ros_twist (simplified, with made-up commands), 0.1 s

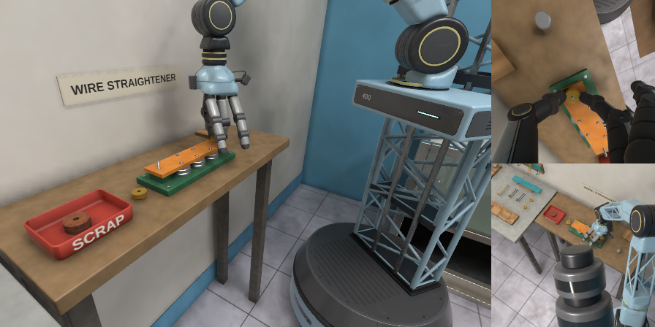R 634 -78 67, -1 3 -100, -18 98 3, 22, tips 0 -25 175, 30 108 169, 0 21 177, -30 108 170. Camera 785 585 307, -31 -85 -43, -95 32 4

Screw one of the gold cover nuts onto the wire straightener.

twist: {linear: {x: 0.000, y: 0.000, z: 0.000}, angular: {x: 0.01, y: 0.00, z: -1.88}}
gripper: {position: 0.007}
thumb: {thumb_x: 0.000, thumb_y: 0.000, thumb_z: 0.000}
index: {index_x: 0.000, index_y: -0.024, index_z: 0.014}
middle: {middle_x: 0.000, middle_y: 0.000, middle_z: 0.000}
ring: {ring_x: 0.000, ring_y: -0.022, ring_z: 0.012}
